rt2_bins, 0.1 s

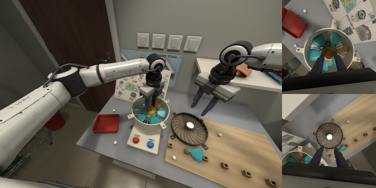R 481 -207 228, 0 0 -100, -78 -62 0, 45. L 502 24 170, 0 0 -100, 82 -57 0, 40. Base. Head 10 42. Camera 152 15 585, 73 13 -67, 18 -98 0

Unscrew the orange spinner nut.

0 128 128 128 128 128 128 166 128 128 128 128 128 87 175 128 128 128 128 128
